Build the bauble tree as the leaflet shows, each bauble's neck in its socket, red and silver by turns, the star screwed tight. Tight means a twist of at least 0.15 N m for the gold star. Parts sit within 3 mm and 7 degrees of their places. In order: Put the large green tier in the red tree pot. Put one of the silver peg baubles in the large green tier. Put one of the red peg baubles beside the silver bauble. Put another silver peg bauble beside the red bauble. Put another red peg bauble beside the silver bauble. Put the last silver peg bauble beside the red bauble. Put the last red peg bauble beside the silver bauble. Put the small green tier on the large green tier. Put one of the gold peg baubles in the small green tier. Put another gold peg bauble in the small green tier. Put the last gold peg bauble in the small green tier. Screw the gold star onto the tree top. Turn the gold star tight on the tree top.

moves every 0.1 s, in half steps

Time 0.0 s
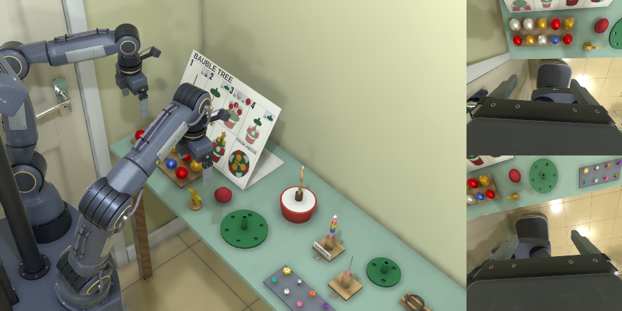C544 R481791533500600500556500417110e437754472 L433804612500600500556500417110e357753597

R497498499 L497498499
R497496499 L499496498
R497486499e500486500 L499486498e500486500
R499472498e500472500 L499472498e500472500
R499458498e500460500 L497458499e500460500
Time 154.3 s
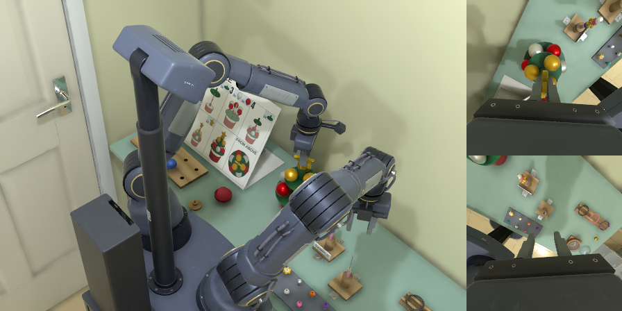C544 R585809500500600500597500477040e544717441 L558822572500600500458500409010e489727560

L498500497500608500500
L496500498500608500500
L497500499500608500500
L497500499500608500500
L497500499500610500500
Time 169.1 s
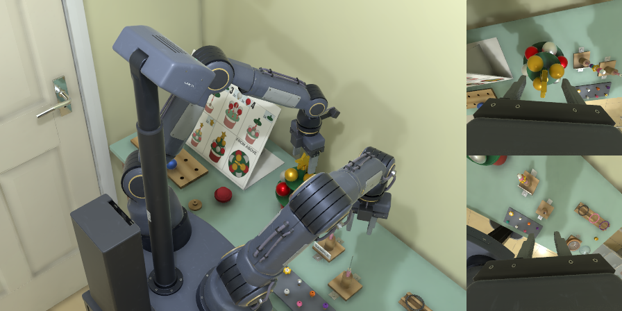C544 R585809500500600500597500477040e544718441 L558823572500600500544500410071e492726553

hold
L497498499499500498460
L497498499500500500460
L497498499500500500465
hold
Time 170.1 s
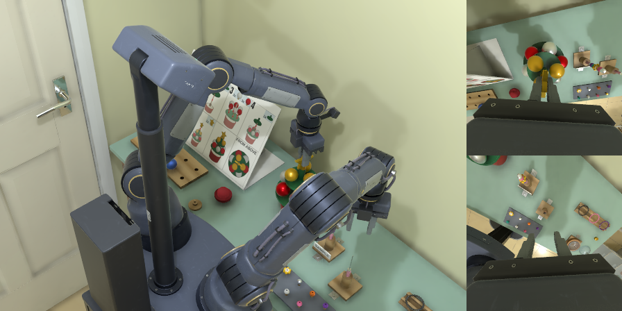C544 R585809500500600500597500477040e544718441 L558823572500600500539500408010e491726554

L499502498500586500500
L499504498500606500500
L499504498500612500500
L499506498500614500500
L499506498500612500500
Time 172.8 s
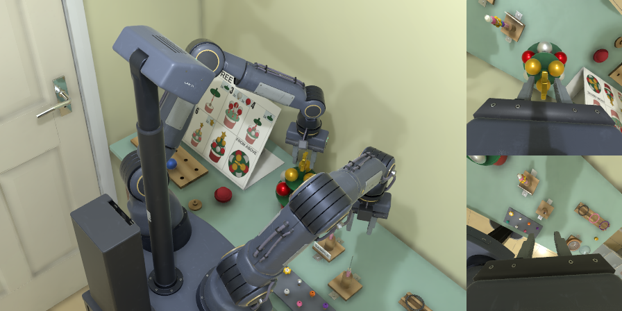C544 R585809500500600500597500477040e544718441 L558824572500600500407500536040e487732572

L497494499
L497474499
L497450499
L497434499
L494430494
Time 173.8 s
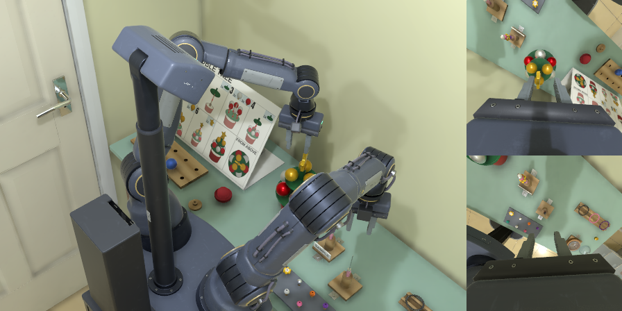C544 R585809499500600500597500477040e544718441 L550802564500600501407500536040e474723567

L486494490
L493500497
hold
hold
hold
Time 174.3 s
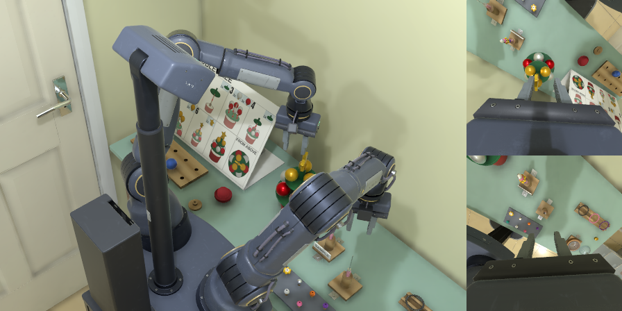C544 R585809500500600500597500477040e544718441 L549801563500600500407500536040e473722567

hold
hold
hold
hold
hold
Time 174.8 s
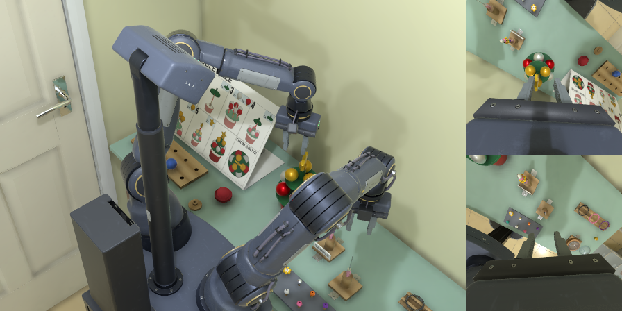C544 R585809500500600500597500477040e544718441 L549801563500600500407500536040e473722567

done
